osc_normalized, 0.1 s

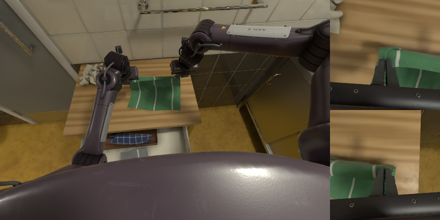R 598 -128 267, 40 9 -91, 11 -99 -5, 2. L 597 121 250, 41 1 -91, 0 -100 -1, 2. Base. Camera 121 -8 788, 47 -5 -88, -11 -99 0

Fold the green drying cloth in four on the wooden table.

[-0.002, -0.002, -0.001, 0.005, 0.000, -0.002, 0.94, 0.022, -0.007, 0.006, 0.000, 0.000, 0.000, 0.94, 0.000, 0.000, 0.000]
